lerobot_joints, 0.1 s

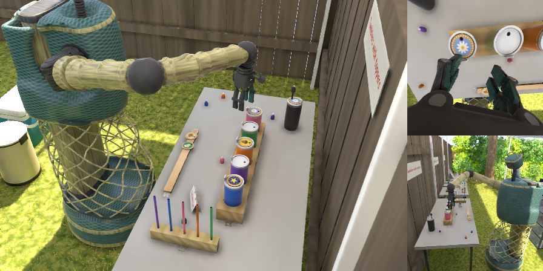R joints 111 22 71 95 108 78 -95, 751 40 212, 1 0 -100, -30 -95 0, 65. Torso joints 561. Base. Camera 1066 -1313 1147, -27 73 -63, 94 34 -1
{"j1.pos": 110.5, "j2.pos": 22.0, "j3.pos": 71.1, "j4.pos": 95.0, "j5.pos": 107.6, "j6.pos": 77.8, "j7.pos": -94.5, "grip.pos": 58, "t1.pos": 561.4, "forward.pos": 0.0, "left.pos": 0.0, "turn_left.pos": 0.0}

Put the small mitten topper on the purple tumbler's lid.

{"j1.pos": 113.1, "j2.pos": 25.8, "j3.pos": 68.1, "j4.pos": 103.3, "j5.pos": 107.8, "j6.pos": 75.1, "j7.pos": -71.5, "grip.pos": 58, "t1.pos": 561.3, "forward.pos": 0.0, "left.pos": 0.0, "turn_left.pos": 0.0}
